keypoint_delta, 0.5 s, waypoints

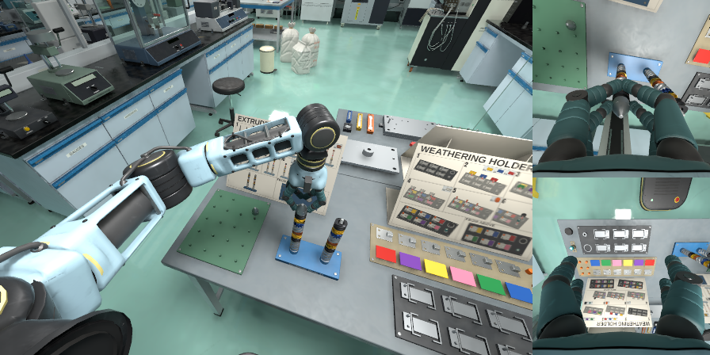R 501 255 71, 0 100 0, -95 0 32, 112, tips 19 -66 131, 19 66 131, -19 66 131, -19 -66 131. L 92 445 345, 0 100 0, 98 0 -18, 0, tips 19 6 128, 19 -5 127, -19 -18 132, -19 18 132. Base. Head 19 46. Camera 687, 0 72 69, 100 0 0

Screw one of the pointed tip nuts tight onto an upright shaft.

R499500500 L509499494502501483499501517t500507503i500491503m500507498r500492498 B500500500
